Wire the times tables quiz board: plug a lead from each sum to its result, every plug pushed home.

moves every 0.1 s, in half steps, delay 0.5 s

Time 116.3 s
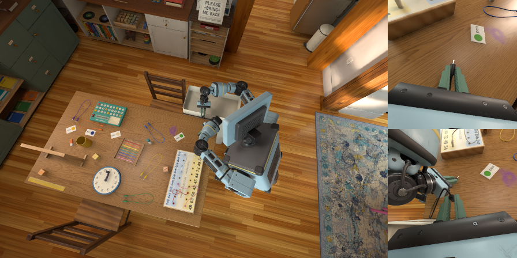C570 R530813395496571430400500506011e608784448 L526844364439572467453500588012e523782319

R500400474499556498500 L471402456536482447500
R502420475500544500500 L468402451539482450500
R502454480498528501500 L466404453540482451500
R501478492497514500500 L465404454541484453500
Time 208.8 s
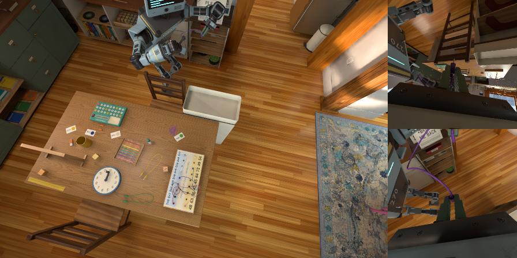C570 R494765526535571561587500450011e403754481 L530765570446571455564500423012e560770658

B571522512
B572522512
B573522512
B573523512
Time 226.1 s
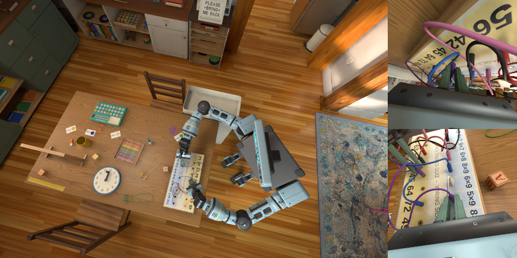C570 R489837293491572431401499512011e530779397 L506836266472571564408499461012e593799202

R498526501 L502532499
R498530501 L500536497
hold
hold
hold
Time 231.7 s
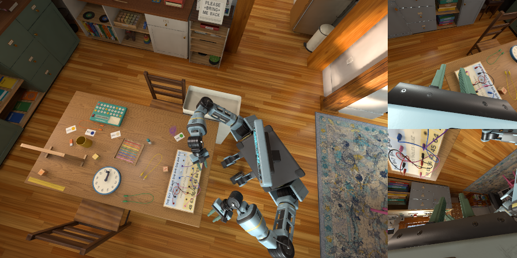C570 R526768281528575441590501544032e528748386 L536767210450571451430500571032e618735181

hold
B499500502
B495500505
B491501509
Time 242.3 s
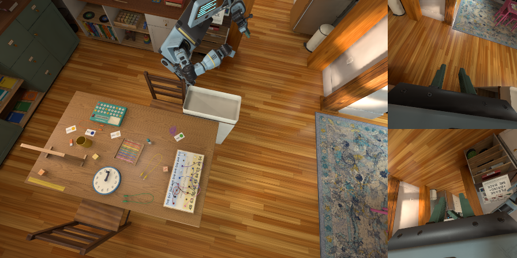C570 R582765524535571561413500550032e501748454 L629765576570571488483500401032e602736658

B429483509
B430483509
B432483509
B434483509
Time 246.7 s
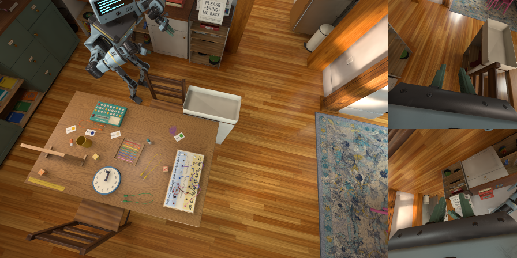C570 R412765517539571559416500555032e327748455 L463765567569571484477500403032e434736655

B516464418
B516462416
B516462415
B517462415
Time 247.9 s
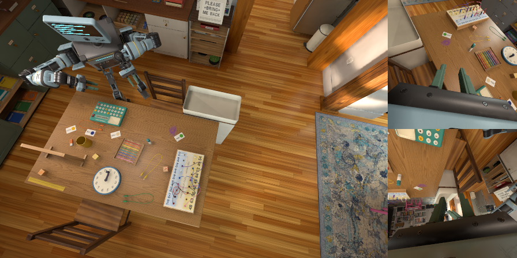C570 R323765427568571520472500596032e219748435 L394765431542571443420500441032e430736519

B512476445
B510479451
B509482458
B508484465
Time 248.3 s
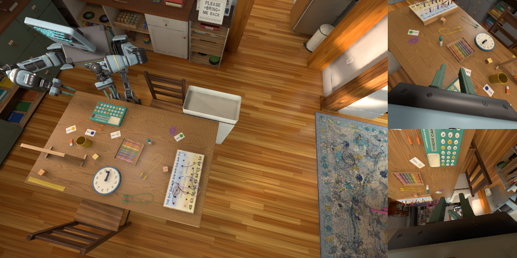C570 R285765414571571504494500600032e184748445 L355765403528571435408500460032e409736480

B506487473
B504491480
B503495487
hold
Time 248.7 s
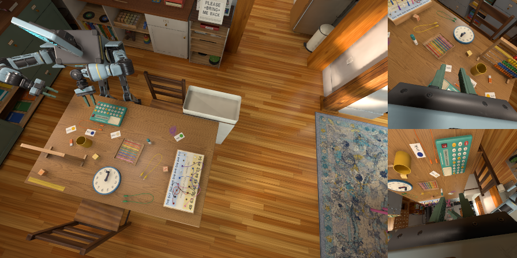C570 R256765410570571493510500599032e160748458 L323765388518571432403500475032e388736454

hold
hold
hold
hold
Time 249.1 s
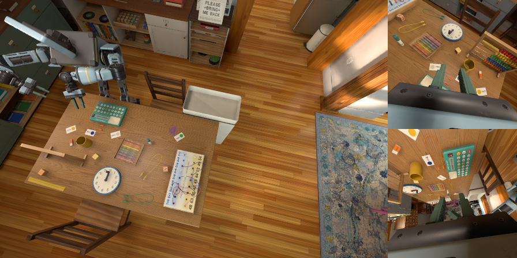C570 R242765410570571488518500598032e149748466 L307765383513571430402500482032e375736442

hold
hold
R520516489 L511518501
R539534475 L523536499500496500500
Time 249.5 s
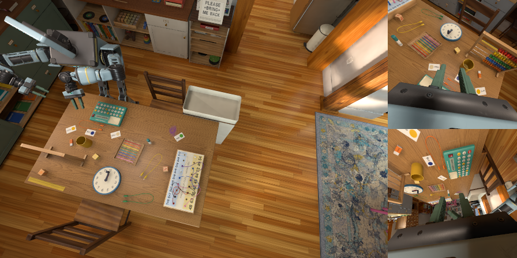C570 R242765410570571487518500598032e148748467 L307765383512571430401500483032e374736441

R563552461 L534550498503484500500
R576564450 L540556498504472502500
R582572448 L544564500505462503500
R582574448500502500500 L548570502507454502500e495520488
R583578450 L552576504507450502500e491522486
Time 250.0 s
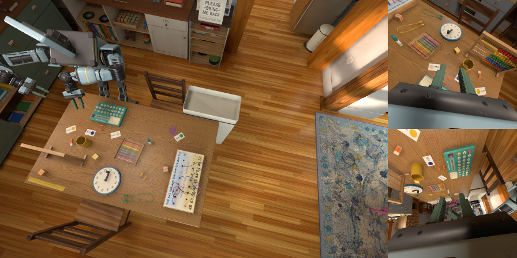C570 R243766410570571487518500598032e148748466 L307766383512571430401500483032e375736441

R583580450 L556580505507446505500e493530485
R580582449 L556584505507444505500e494518489
R579584451 L556584505507444505500e492514491
R574588452 L554580505505444506500e491510492
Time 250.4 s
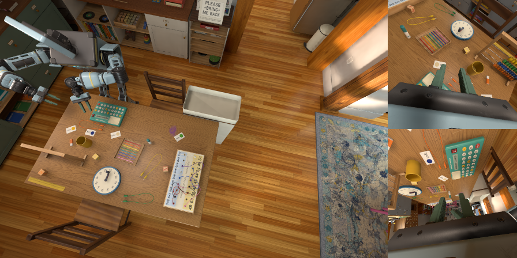C570 R258779400570571488518500598032e158750453 L315778383524573436406500465032e377742439

R573590453 L552580506505444506500e495522491
R568596457 L548574507504448507500e504534492
R562600459498504501500 L545570507504454507500e505542491
R552600465 L539562504502464506500e509536495
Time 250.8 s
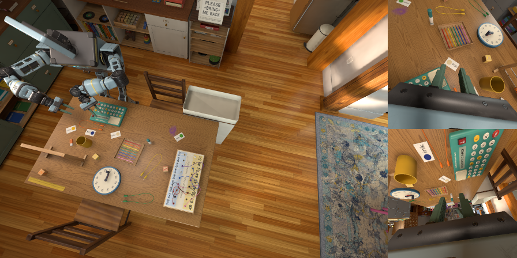C570 R276796390569571488518499598032e174755441 L327795384544577453427500432032e375747437

R541598474499502498500 L535558502501474504500e512532498
R523586484 L530550501500486503500e514526501
R511562491 L524538501
R502534496 L514522501500500500500
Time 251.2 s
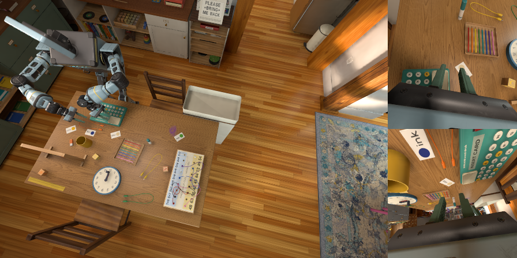C570 R292815381570571488518499598032e191767432 L338812386555580476461500408032e374752435

R502512499 L504508499
hold
hold
R503526500
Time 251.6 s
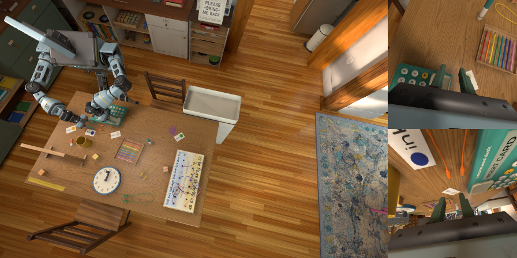C570 R301835375570570487519500598032e204780430 L346825386556582489480500402032e377758434

R506548501501502502500
R506554501
R504542499
R502534499
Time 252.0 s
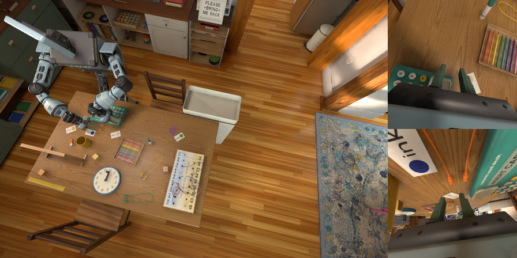C570 R301840375570570486519500598032e205783430 L348828386556582489480500402032e378760434

R500524500
R500512500
hold
hold
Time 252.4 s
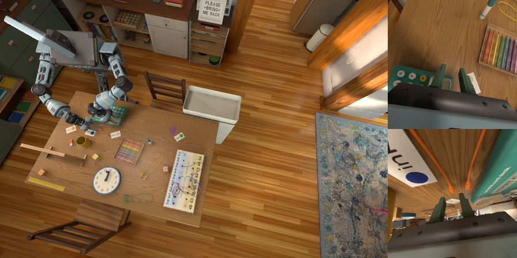C570 R302847375569571486520499598032e208787431 L348828386556582489480500402032e378760434

R498506504
R497504505500500503468
hold
R497504505
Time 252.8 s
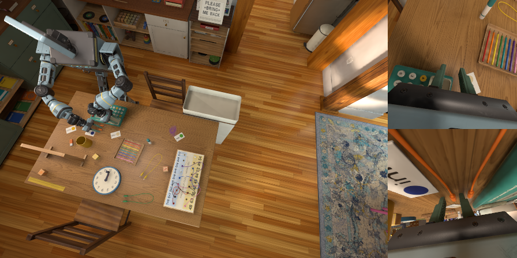C570 R303852375569571486520500598032e209790431 L348828386556582489480500402032e378760434

hold
hold
hold
R497498497 L497496500
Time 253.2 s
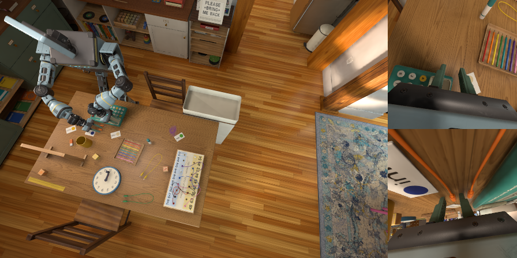C570 R302852375569571485521500598032e208790431 L348828386556582489480500402032e378760434

R495474497 L486478499
R489446496 L467458498500498500500
R465424495 L436444498500494500500e446466482
R434424492 L408442498500490500500e416452476
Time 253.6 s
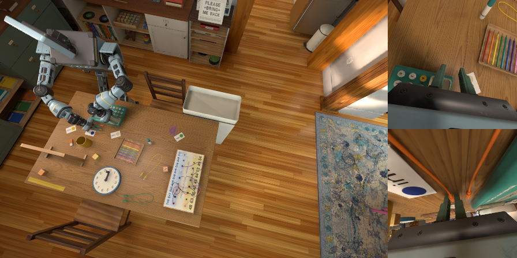C570 R302852376569571486520500598011e208790431 L348828386556582489480500402032e378760434

R400446486 L385458496500488500500e387454474
R381474484 L375484497500486500500e375478474
R372490484 L381522497500486500500e379512476
R374494482 L395554499500488500500
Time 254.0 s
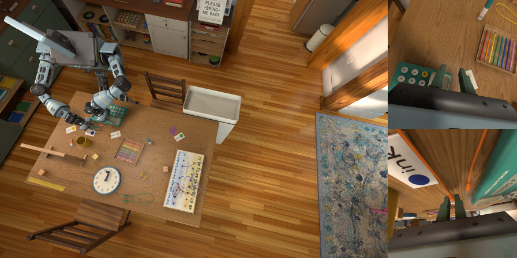C570 R300845375568571485520500598011e206786431 L343822386556582489482500402032e376758434

R382498483502500499500 L423586498500488500500
R394500484 L453602500500490500500
R420500488 L479592499
R448500494 L493568498e483538498
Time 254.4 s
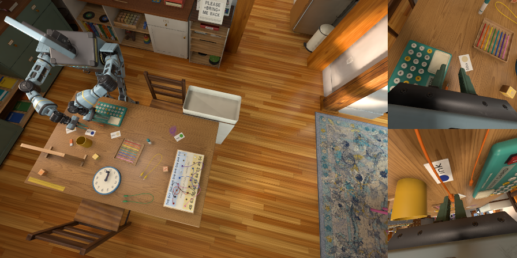C570 R278835372569571485521500598011e190780433 L318815385557582495491500400032e354750428

R475500498 L499536498498500501500e492516499
L500514500
hold
hold
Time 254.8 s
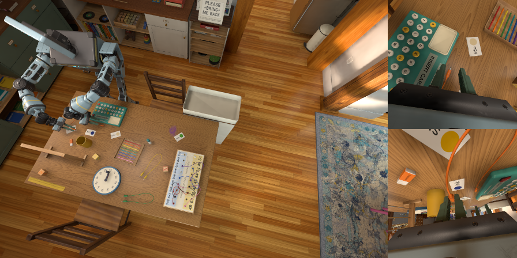C570 R256834368569571486521500598011e175781439 L305831385558582500499500400032e335762424

hold
hold
hold
R502502499
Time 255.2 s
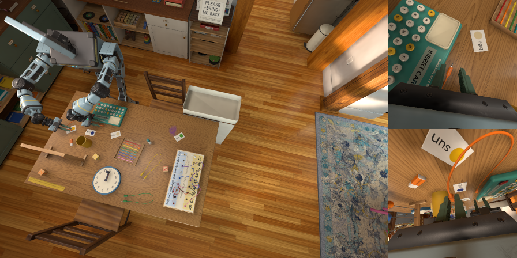C570 R249834367569571486521500598011e172782441 L303840385557582500499500400032e332768424

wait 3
L497522497500516500500
L493542495502530499500
L495550497502526499500
L496542498500516500500
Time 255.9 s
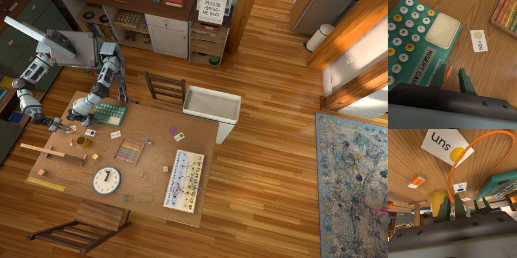C570 R249835367569571486521500598011e172782440 L304840384557582499499500400032e333768424

L499534498
L499524498
L499514498
L500514500
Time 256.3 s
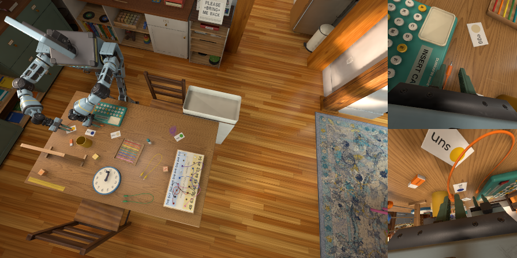C570 R249835367569571486521500598011e172782440 L303846384557582492486501401032e333770424

hold
hold
L500506500
L499500498497500500486
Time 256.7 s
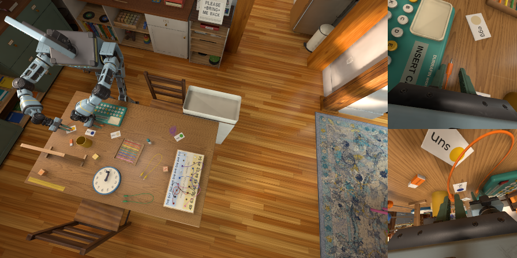C570 R249834367569571486521500598011e172782440 L303851384557582490482501402032e332773424

hold
hold
hold
hold
L499502496
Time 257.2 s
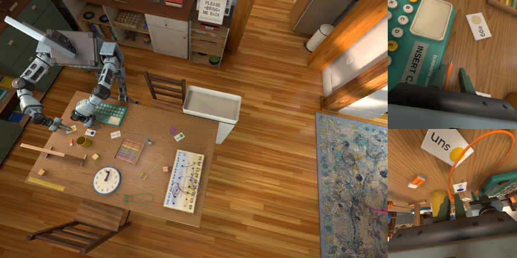C570 R249835367569571486521500598011e172782440 L303851384557582491481501402031e332773424

L499504493
L501508494
L500508497
hold
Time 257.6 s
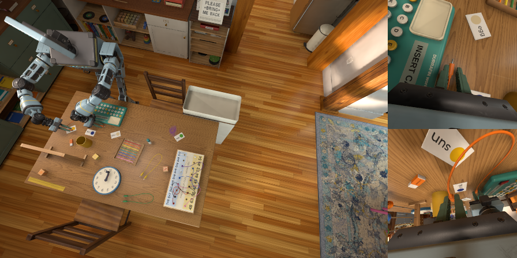C570 R249835367569571486521500598011e172782440 L302851384557582490481501402018e332773424

hold
L497504500501500502482
R498496501 L496500501e496492501
R499472506 L496484501
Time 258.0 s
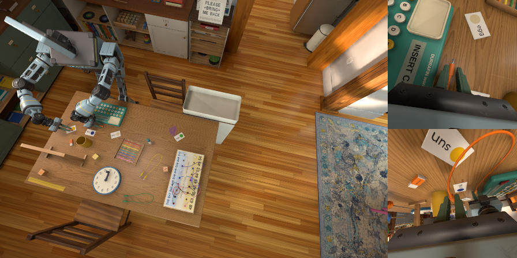C570 R249835367569571486521500598011e172782440 L302852382557582490481500402018e331774424

R502446512498496501500 L498464501
R501436520500484510500 L501442502498496501500
R499438524502470519500 L503428503500492503500
R498442525502456527500 L503418503499484506500
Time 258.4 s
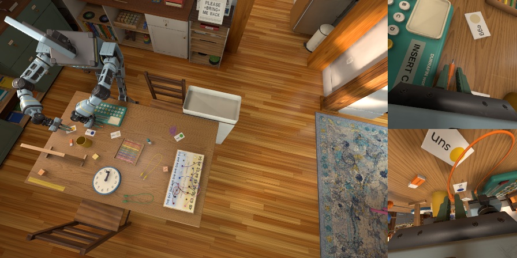C570 R249835367569571486521500598011e172782440 L302852382557582490482501402018e331775424

R497444528501448533500 L501412504502478509500e519450505
R497442531497444537500 L501410507503476516500
R494442531492442538500 L501410507502476522500
R494442531489442537500 L501412507500478526500
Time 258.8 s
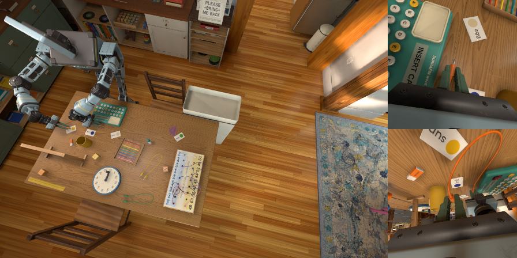C570 R249825370567573489516500599011e171776441 L302845383556582490482500402012e332769424

R493442529485442536500 L501412507499480530500e556452514
R493442529481442534500 L499412506497482537500e562454516
R493440529477442532500 L497412505495482541500e568462519
R496442529473442527500e503442516 L497414505494484544500
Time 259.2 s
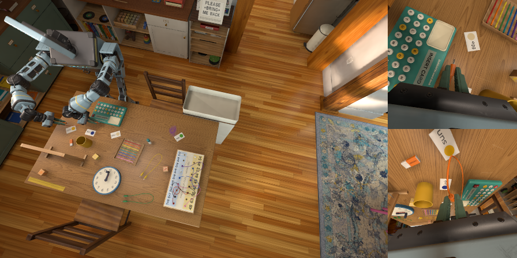C570 R248813375549587509480501598011e181765436 L302827384551586498496500400012e337759425

R497442528471442524500e494442521 L498414504494488546500
R498442525470442520500e485448526 L497420503493490548500
R500442526468442518500 L494424502490490547500
R502442527466442515500 L494428502488492549500
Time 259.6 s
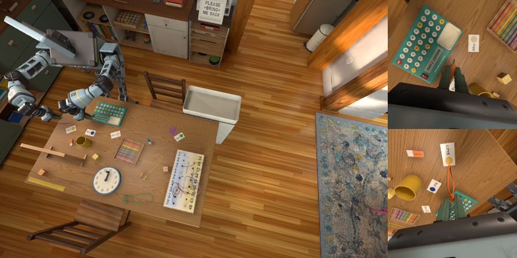C570 R247802381523596515445500583011e189753435 L302810385534594503510500401012e349750427

R505440527464442509500 L496428501488494549500
R506442529463442505500 L496432501488494549500
R509442529463442502500 L494434499487496547500
R511442532463442497500e441504533 L494436499487496547500e556518527
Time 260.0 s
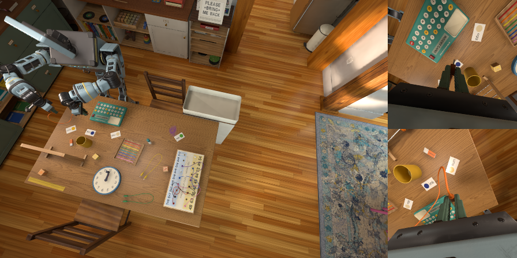C570 R246788387498600495412501547011e188741439 L301789386496600499522500402012e364745433

R512442534464444494500e438522528 L496438501487498547500e553520526
R512444534465444490500 L497444500489498543500
R514446533469446487500 L497452500491498539500
R513452531476454486500 L497456500491500533500
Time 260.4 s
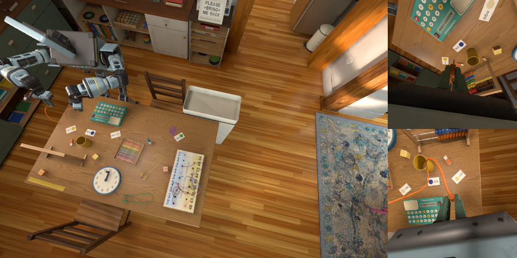C570 R247775393499594467400500505011e179734447 L300774386462592489527500404012e378747438

R510460528480464488500 L500460500490500526500
R507476518488480492500 L500476500494500515500
hold
hold
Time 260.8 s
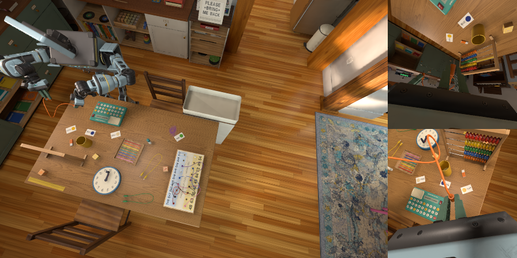C570 R249762401521582447407500463011e166737453 L299761386434573480530500404012e389751444

hold
hold
hold
hold
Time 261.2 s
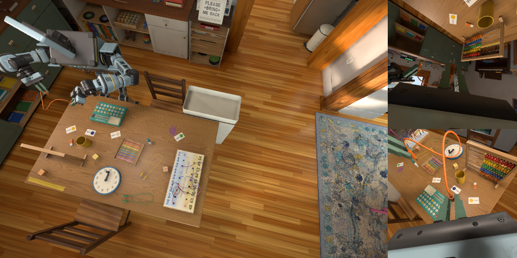C570 R251754407543571444420500440011e158741458 L299753386422557475530500405012e393755446

hold
hold
hold
hold
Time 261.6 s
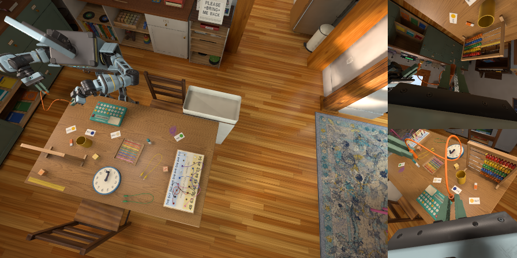C570 R251754406543571444420500439011e158741458 L299753386422557475530500405012e393755446

hold
B499501502
B498503507
B496506514
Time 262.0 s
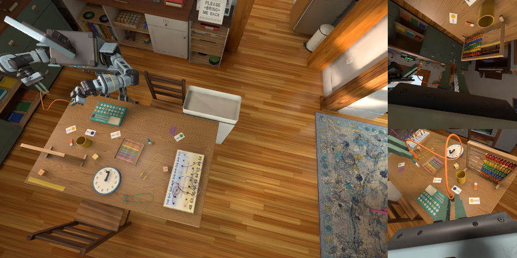C570 R251754406543571444420500439011e158741458 L299753386422557475530500405012e393755446

B494510522
B491514530
B489517538
B487520545
B485522551
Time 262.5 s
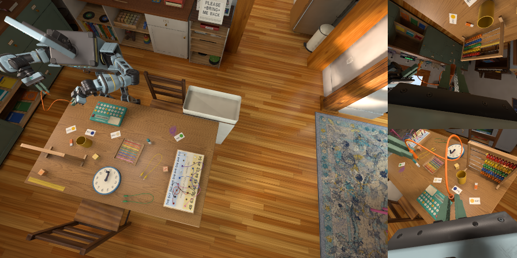C570 R253754407543571444421500439011e159741457 L300753387422558475531500405012e394755448

B483525556
B482527562
B480529568
B478531572
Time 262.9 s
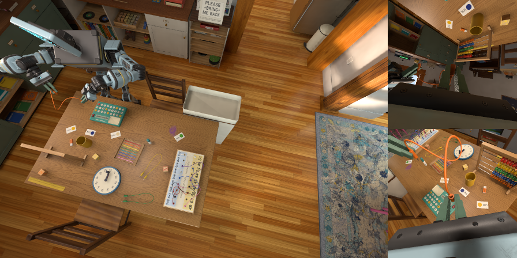C570 R269754408548571448426500432011e171741451 L318753392425557468539500408012e407755461

L500498503 B477533576
B476534579
B475535581
B474536583
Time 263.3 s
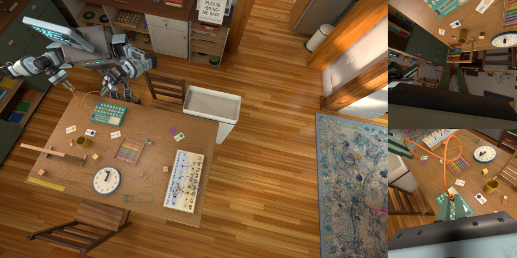C570 R300754416556571457439500421011e196741441 L351753408431557456553500416012e427755491

B474536584
B474536585
B474536584
B475535583
